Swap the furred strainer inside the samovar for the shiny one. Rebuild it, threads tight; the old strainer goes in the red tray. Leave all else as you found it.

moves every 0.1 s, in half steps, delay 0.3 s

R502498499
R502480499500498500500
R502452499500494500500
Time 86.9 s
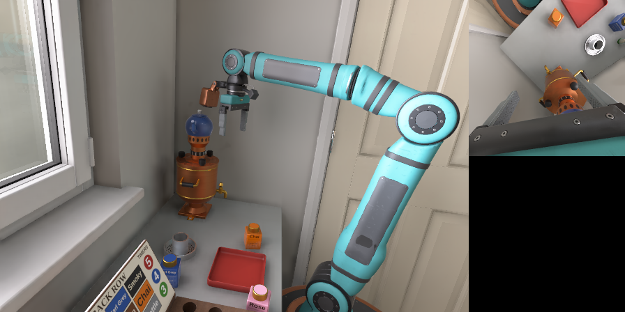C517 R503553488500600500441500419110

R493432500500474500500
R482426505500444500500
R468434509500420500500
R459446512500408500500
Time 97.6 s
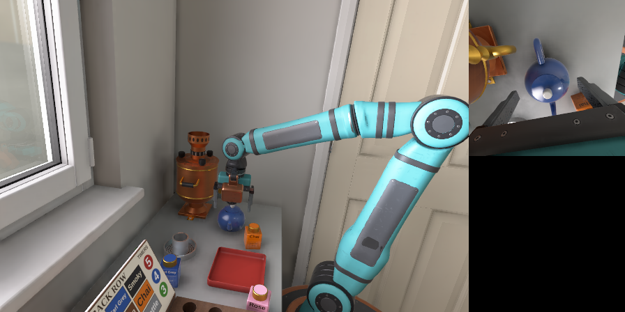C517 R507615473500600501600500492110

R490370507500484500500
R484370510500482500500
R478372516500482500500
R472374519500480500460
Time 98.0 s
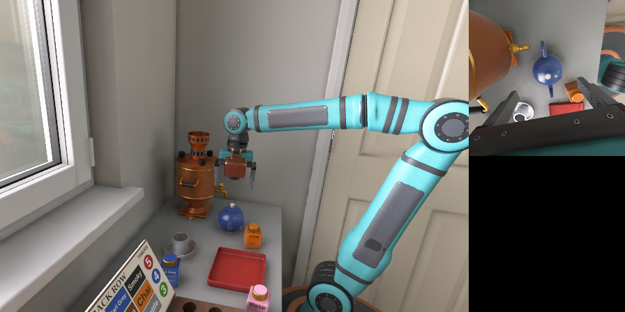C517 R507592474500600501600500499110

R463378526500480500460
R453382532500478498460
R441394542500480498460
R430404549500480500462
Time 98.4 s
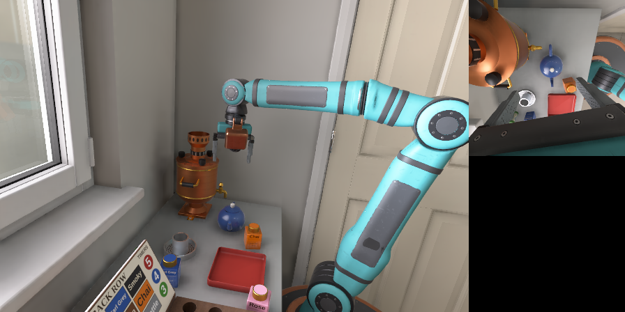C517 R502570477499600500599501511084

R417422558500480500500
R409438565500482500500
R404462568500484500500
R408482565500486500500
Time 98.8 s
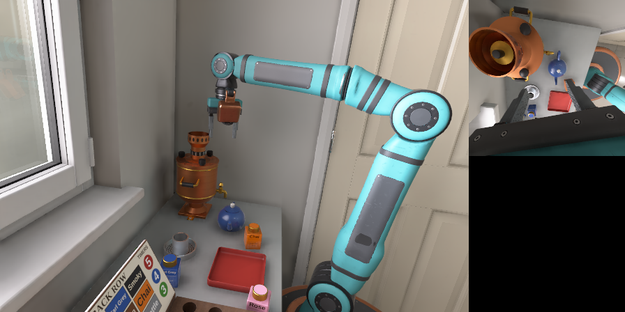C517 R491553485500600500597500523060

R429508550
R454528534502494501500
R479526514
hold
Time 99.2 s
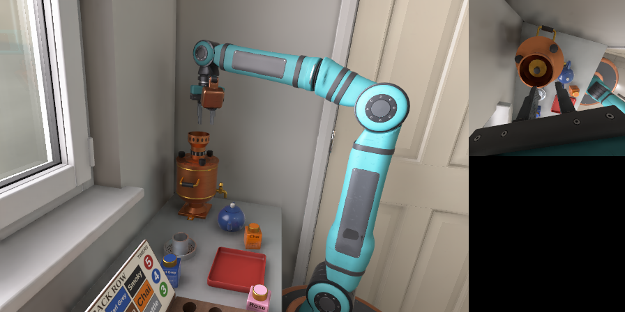C517 R475549496500600500595500531032

hold
hold
R502518501
R501536503
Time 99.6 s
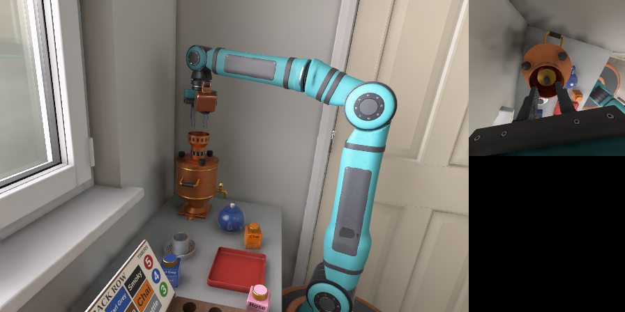C517 R472552498500600500595500532032

R502550501
R502550501
R503542499
R503530499
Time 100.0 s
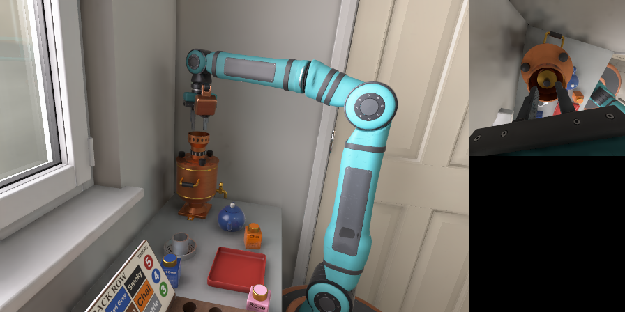C517 R472558498500600500595500532032

R503516499
hold
hold
R500498500500500500468
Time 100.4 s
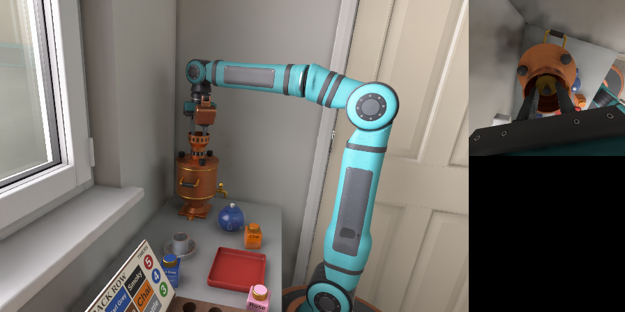C517 R472564498500600500595500532032

hold
R503500499
R503500499
hold
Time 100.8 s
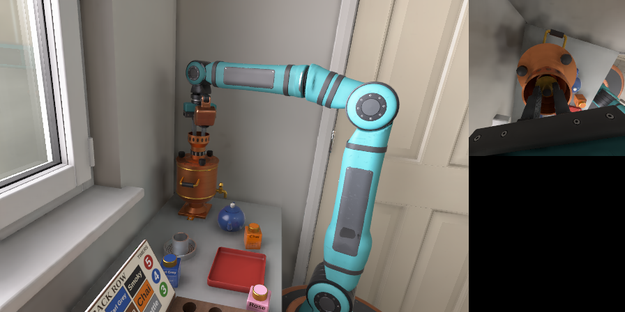C517 R472564498500600500595500532014

hold
R503478499
R503456499
R503430499
R503418497
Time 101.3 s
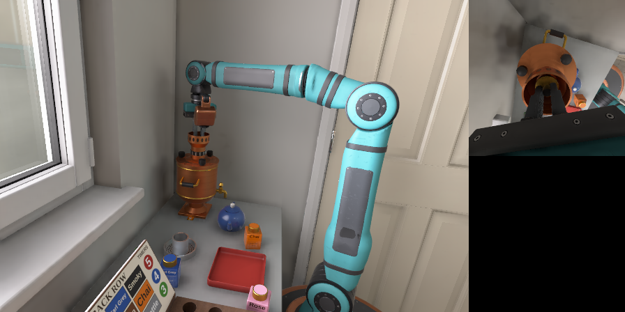C517 R472564498500600500595500532014

R503418486500498500500
R507426468500496500500
R511454438500494500500
R514486412500492500500
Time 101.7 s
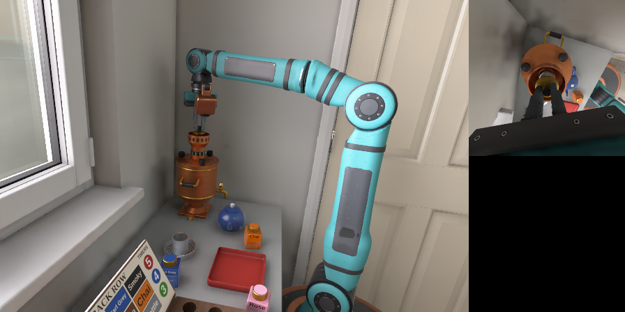C517 R472551498500600500595500533014

R518522392500492500500
R519546383499490502500
R519560381497488501500
R520566383497486501500
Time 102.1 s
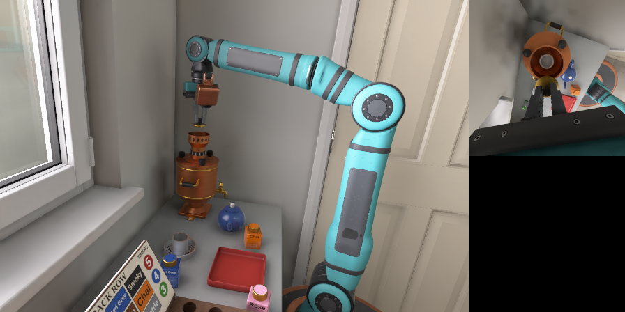C517 R474547485500600501593499537014

R519572386498486499500
R519576386498486499500
R518580389498486499500
R518584390499484502500
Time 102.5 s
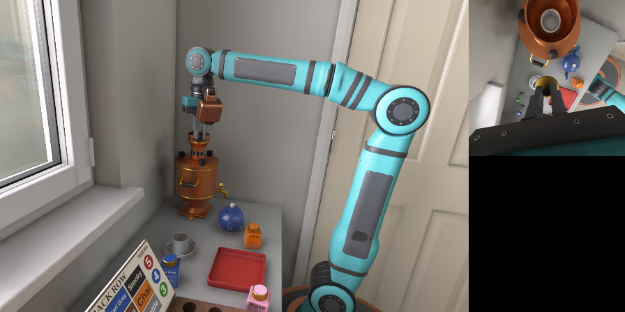C517 R477560462500600501590499544014

R517588396499484502500
R516592399499484502500
R516596404497484501500
R515602410498484499500
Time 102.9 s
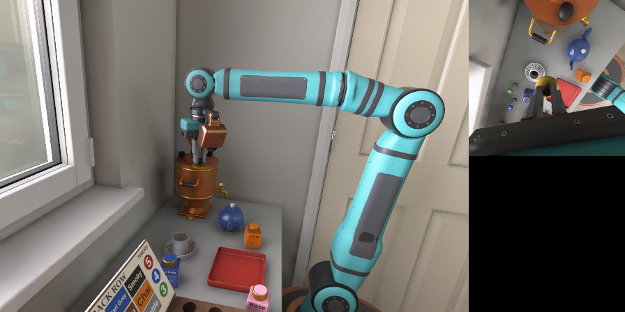C517 R479573445500600501586500552014

R515606416498486499500
R512612423498486499500
R511618434497488500500
R510624445499488502500
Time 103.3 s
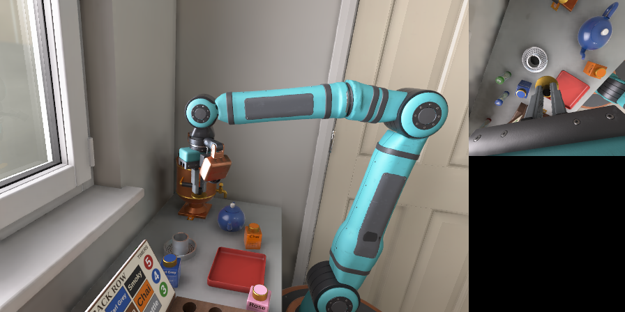C517 R482593428500600501580499560014

R508628458499488502500
R505628468499490502500
R506616481
R504596490500496500500
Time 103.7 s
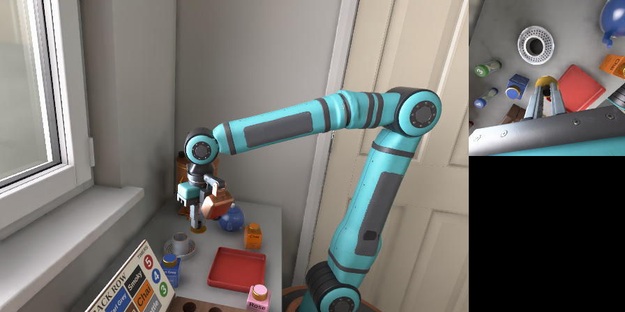C517 R483612419500600501576500565014

R504570496
R503546500
R503524500
hold
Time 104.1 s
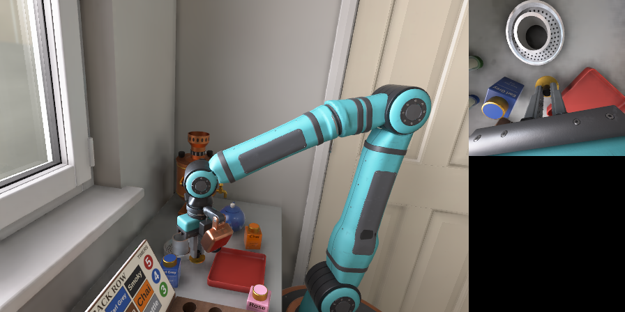C517 R483632416500600501574500568014

hold
hold
R503498500
hold
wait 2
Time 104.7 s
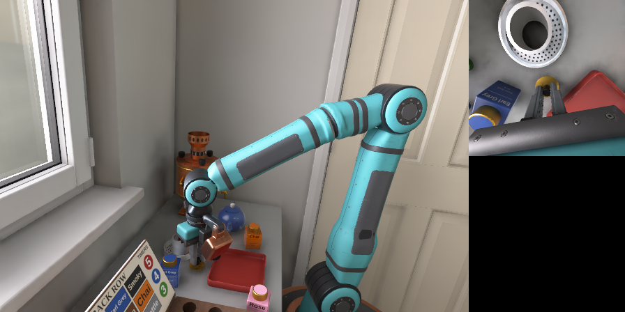C517 R484634416500600501574500568014

R500498500500500500518
hold
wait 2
R503488500
R501464501
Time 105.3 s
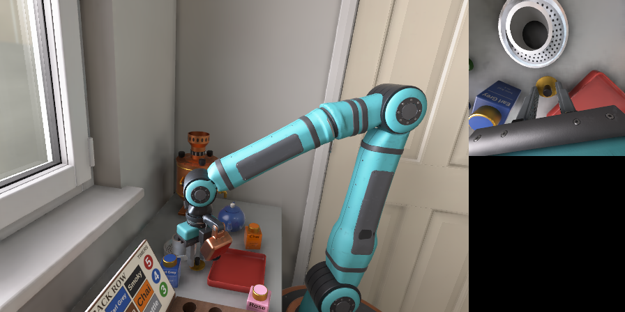C517 R483634416500600501574500568032

R502434510499502501500
R498410528499504501500
R495396550500508500500
R492394566500510500500
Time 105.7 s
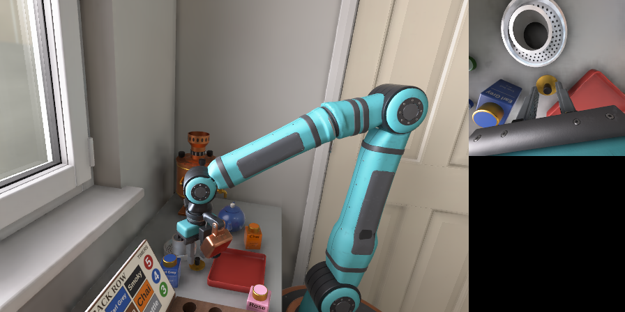C517 R483629417500600500574500567032

R489396579500512500500
R490398586500514500500
R489400589501514498500
R488402590503516500500
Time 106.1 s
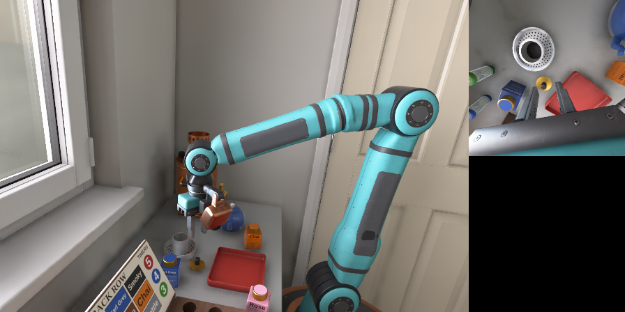C517 R482611427500600500577500563032

R489404592503516500540
R488406592502518501540
R489408594500518500540
R487410594500518500540
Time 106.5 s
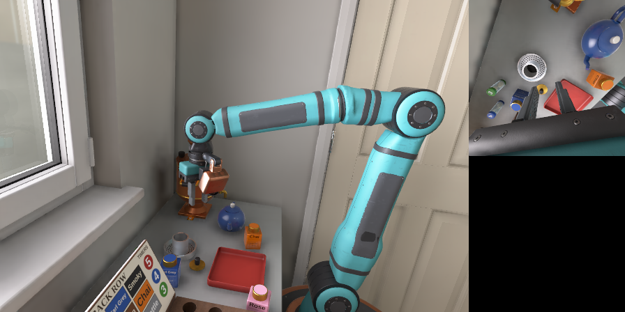C517 R480594442500600500583500556034

R487410595503518499529
R487410596503518499500
R489410598503518499500
R487412598502516501500
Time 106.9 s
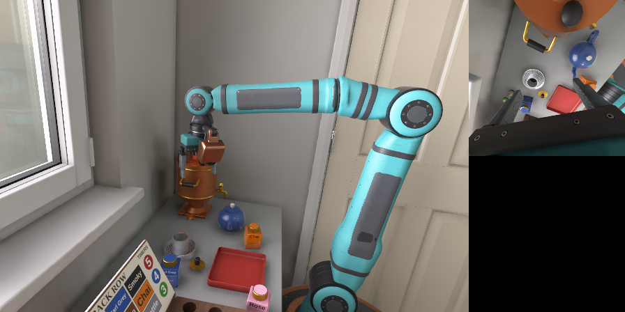C517 R477578459500600499588500547103

R487412600502514501500
R487416601502514501500
R489422601500514500500
R488434598500512500500
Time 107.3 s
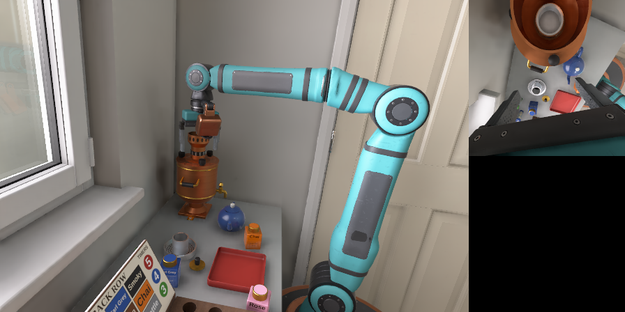C517 R475563476500600500593500538103

R490454588502508501500
R491486564503506499500
R496510539
R499514516
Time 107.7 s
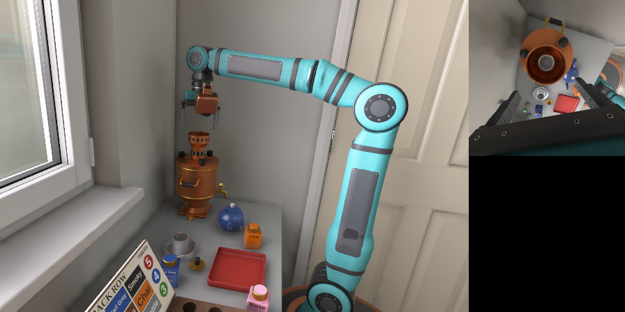C517 R473551493500600499595501531103

hold
hold
hold
R500520500
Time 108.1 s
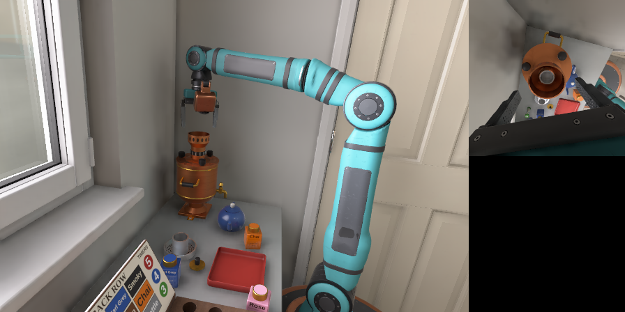C517 R472553498500600500595500530103

R502540501
R503556499
R503556499
R503546499
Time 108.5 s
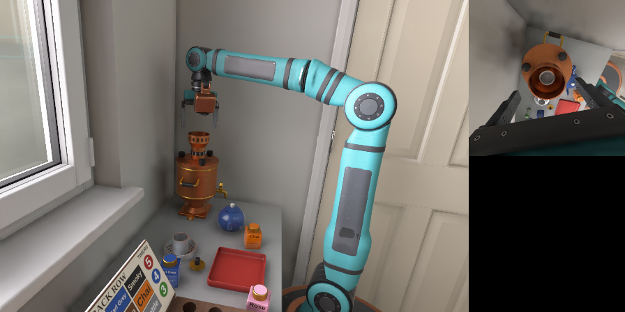C517 R472556498500600500595500530103

R503534499
R503518499
hold
hold
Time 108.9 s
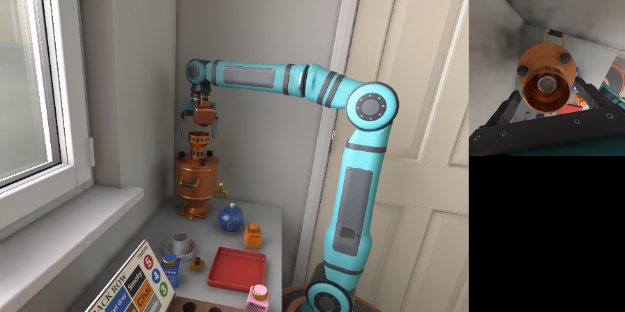C517 R472565498500600500595500530103

R501498498500500500460
R503498499500500500460
R502500501500500500460
R502500501500500500460
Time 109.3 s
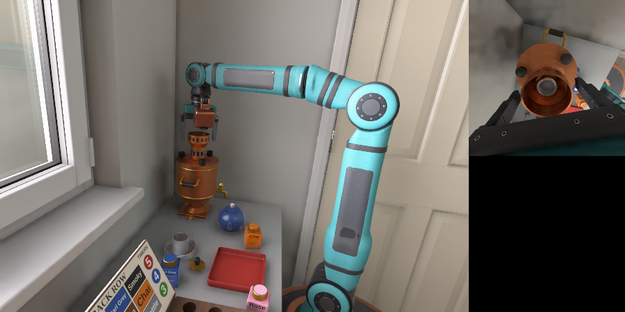C517 R472566498500600500595500530088

R502500501500500500490
R503500499500500500490
R503500499500500500490
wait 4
R503480499
R503458499
R503436497
R503428490
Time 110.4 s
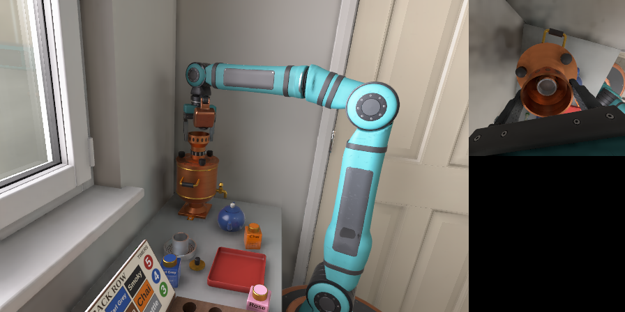C517 R472565498500600500595500530082

R509440465500504500500
R518456436500508500500
R527476406499512502500
R533490387499516502500
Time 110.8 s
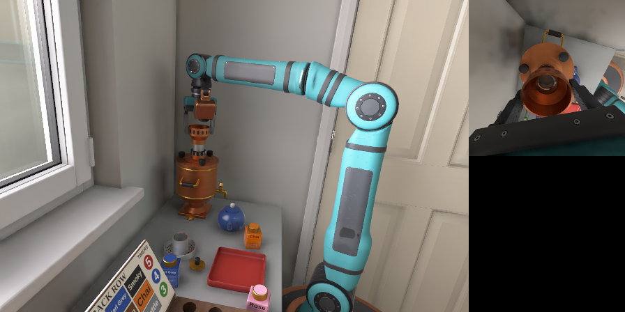C517 R472556497500600500596500530082

R533508378499518502500
R531526380500520500500
R529554394498522500500
R527578409498524500500
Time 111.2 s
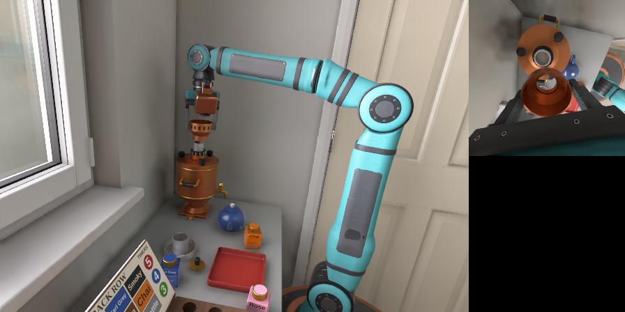C517 R476552481500600501598500522082

R520602430498524500500
R516614447498522500500
R513622463498522500500
R509624474500520502500
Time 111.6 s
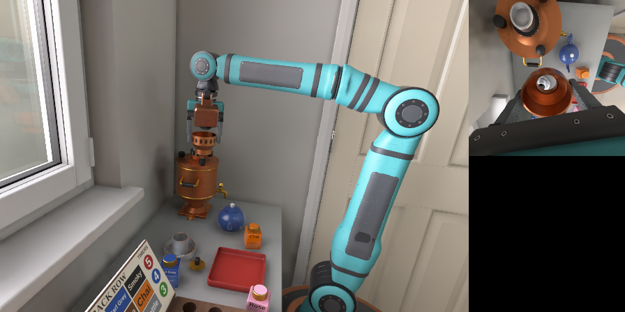C517 R481562463500600501600500509082

R506628484500520502500
R504628492500516500500
R504628496500512500500
R502626498500508500500
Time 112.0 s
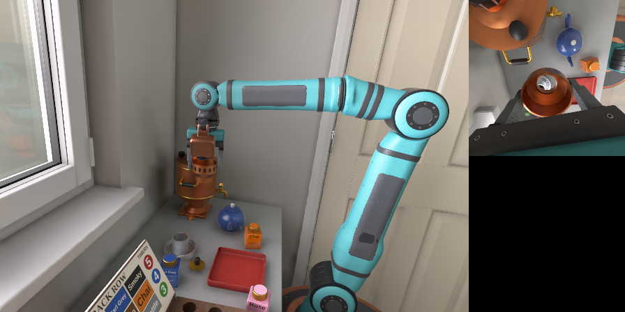C517 R482584457500600500600500496082

R504626498
R504622500
R502606500
R502588500
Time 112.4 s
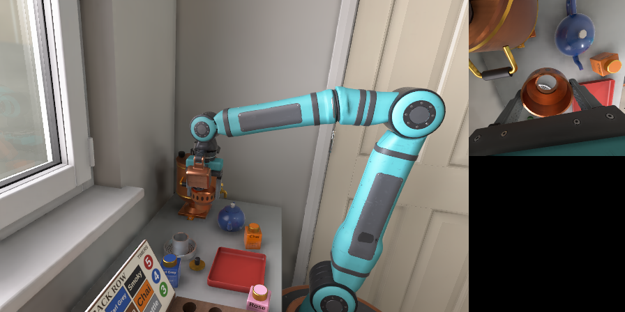C517 R482607456500600500599500488082

R502562500
R504542500
R502520500
hold
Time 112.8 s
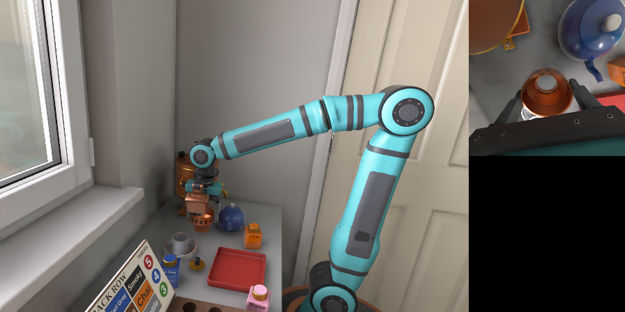C517 R483626456500600500599500488082

hold
R502498500
hold
hold
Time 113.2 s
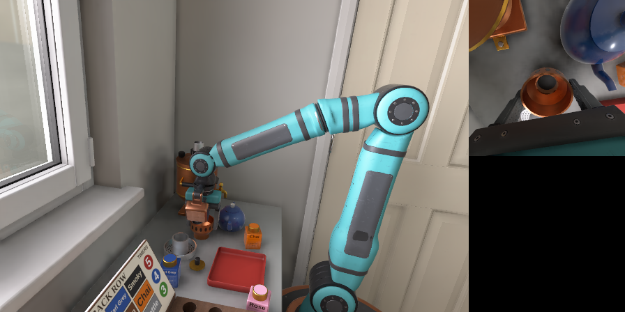C517 R483630456500600500599500488082

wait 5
R502498500500500500521
hold
hold
hold
hold
R502480500
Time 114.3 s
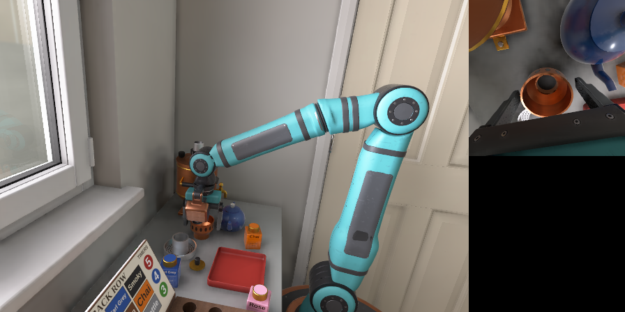C517 R483630456500600500599500488103

R502454500
R500418498
R500386498
R500364500
R502352500
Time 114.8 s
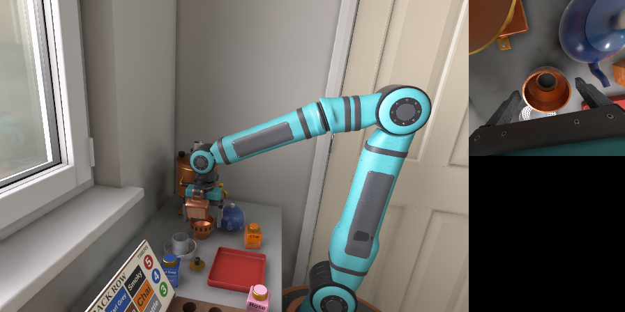C517 R483623456500600500599500488103

R502350500500516500500
R502348500500542500500
R502356500500566500500
R502368500500584500467
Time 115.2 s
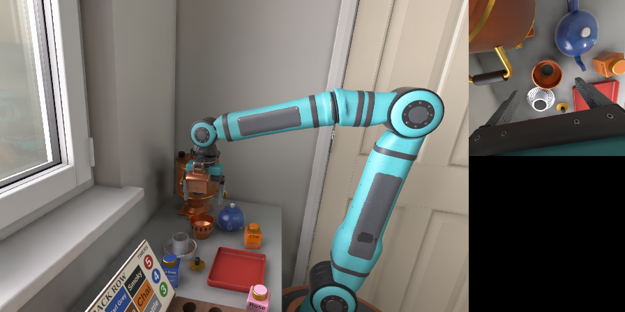C517 R483599456500600500599500486103

R503382501500590500500
R502392504500594500500
R500400507500594500500
R498406510500594500500
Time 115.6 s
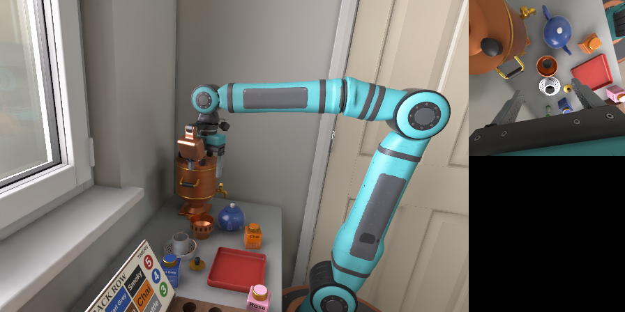C517 R483576456500600500583500445070

R497412513500594500500
R497414517500594500500
R496418524500594500500
R495422532500594500500
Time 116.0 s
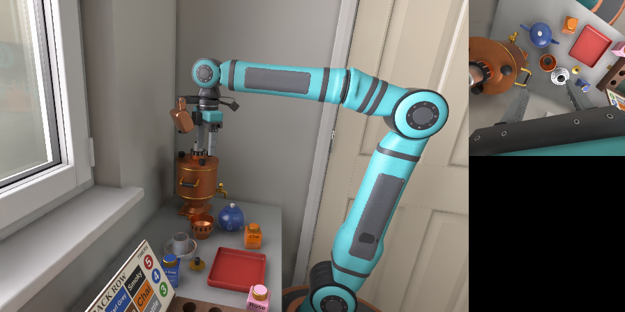C517 R482557458500600500534500406070

R493430541500594500500
R489438550502592500500
R485452561502592500500
R484468570502592499500
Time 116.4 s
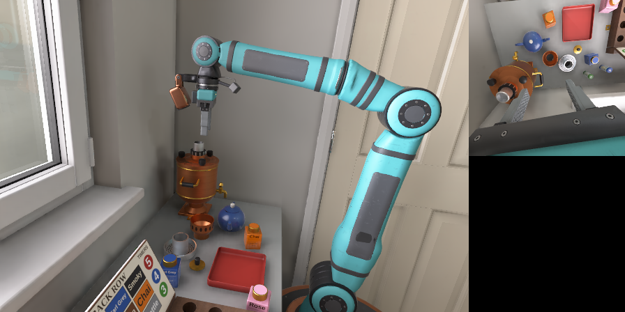C517 R481545463500600500484500401070

R482486579500594500500
R481504584500594500500
R480518587501594502500
R480532585502592501500
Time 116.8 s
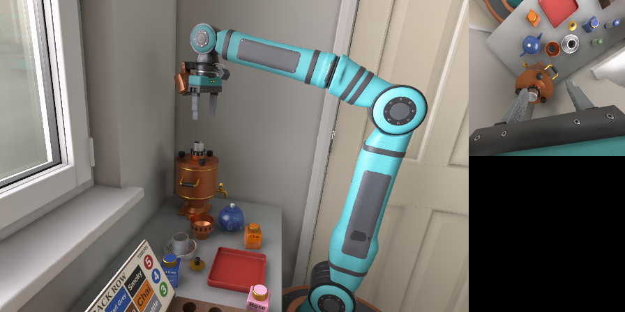C517 R478539475500600500434500425070

R481548583502592501500
R484570576500590500500
R487586559500580500500
R493592537502564500500
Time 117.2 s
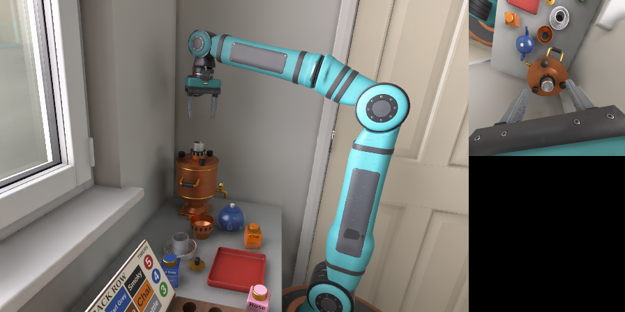C517 R474544490500600500404500472070

R498572518502542500500
hold
R502512500
hold
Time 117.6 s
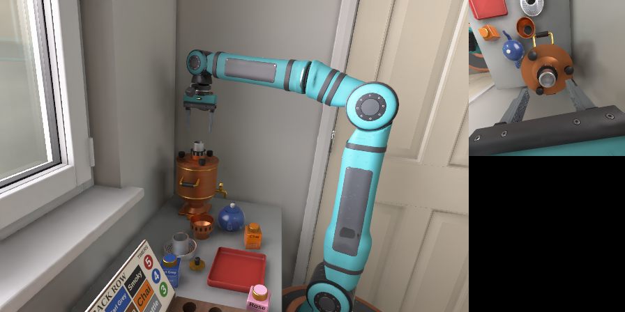C517 R472560498500600500401500515070

R502498498500500500500
hold
R502498500
R502514500
R502538498
R502560498
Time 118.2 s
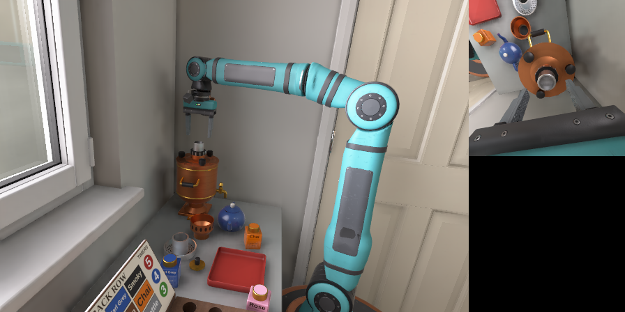C517 R472561498500600500401500517070

R502570498
R502564500
R502550500
R502530500
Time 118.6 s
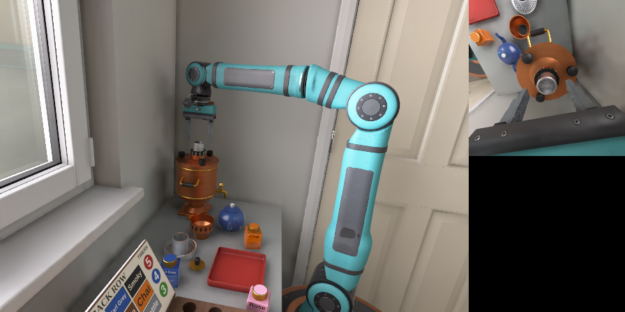C517 R472570498500600500401500517070

hold
hold
R502498500500500500460
R502498500500500500460
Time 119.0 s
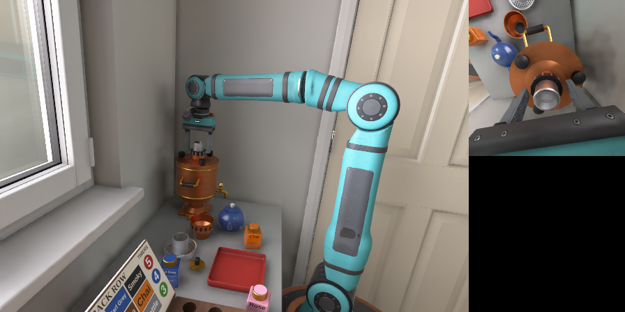C517 R472577498500600500401500517070

R502500500500500500460
R502500498500500500490
R502500498500500500490
R502500498500500500490
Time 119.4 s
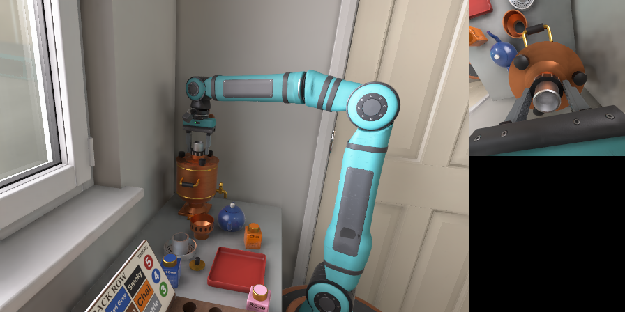C517 R472577498500600500401500517057

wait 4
R502500500500454500500
R502500500500408500500
R502500498500372500500
R500500498500364500500
R501500498500362500500
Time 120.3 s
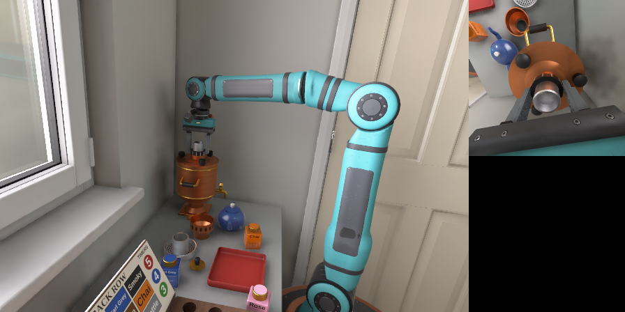C517 R472577498500600500400500494057

R501500498500360500500
R501500498500360500500
R502500499500360500500
R502500499500362500500
